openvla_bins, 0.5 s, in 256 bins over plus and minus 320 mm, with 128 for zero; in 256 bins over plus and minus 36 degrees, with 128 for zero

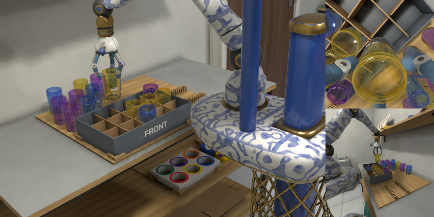R -201 -136 1591, 5 90 44, -82 -21 53, 62, tips 0 -39 146, 34 20 146, -34 19 146. Base. Camera 803, -5 -90 -43

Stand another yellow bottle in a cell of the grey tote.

136 140 109 127 119 124 85 128 128 128 128 128 128 128 128 128 128 128 128
